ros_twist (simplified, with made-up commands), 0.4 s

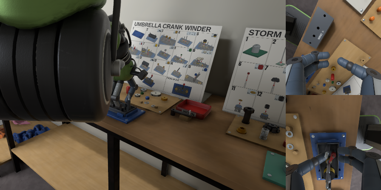R 391 -44 36, -3 -4 -100, -100 -6 4, 23, tips 0 -22 129, 12 18 130, -12 19 131. L 457 206 110, 0 0 -100, 89 46 0, 17, tips 0 18 129, 12 -17 131, -12 -17 131. Base. Camera -50 -405 302, 78 51 -37, 56 -83 5

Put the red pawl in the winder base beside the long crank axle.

right_twist: {linear: {x: -0.006, y: 0.009, z: 0.033}, angular: {x: 0.00, y: -0.01, z: -0.11}}
right_gripper: {position: 0.024}
right_thumb: {thumb_x: 0.000, thumb_y: 0.007, thumb_z: 0.004}
right_index: {index_x: 0.000, index_y: 0.000, index_z: 0.000}
right_middle: {middle_x: 0.000, middle_y: 0.000, middle_z: 0.000}
left_twist: {linear: {x: 0.000, y: 0.000, z: 0.000}, angular: {x: 0.00, y: 0.00, z: 0.00}}
left_gripper: {position: 0.017}
left_thumb: {thumb_x: 0.000, thumb_y: 0.000, thumb_z: 0.000}
left_index: {index_x: 0.000, index_y: 0.000, index_z: 0.000}
left_middle: {middle_x: 0.000, middle_y: 0.000, middle_z: 0.000}
cmd_vel: {linear: {x: 0.000, y: 0.000}, angular: {z: 0.000}}
